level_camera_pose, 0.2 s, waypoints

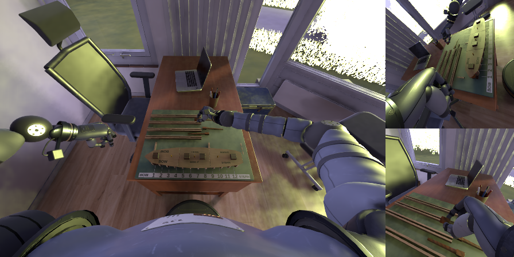R 35 586 482, -55 83 8, -3 -12 99, 3, tips 16 35 124, 16 60 125, 7 45 63, -10 43 56, -22 42 51. L -348 484 257, 0 100 0, -77 0 -64, 0, tips 21 -44 81, 17 -48 125, 6 -43 75, -10 -40 66, -22 -39 59. Base. Head 0 54. Camera 736, 0 82 58, 100 0 0
R509646371445583508497488599003t500500500i500500500m500500500r500500500l500500500 L413621314500600500423500436000t500500500i500500500m500500500r500500500l500500500 B500500500 E500500

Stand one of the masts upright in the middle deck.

R508643368451587505490489599000t501507498i501493498l501499500 Li499499501r500500501
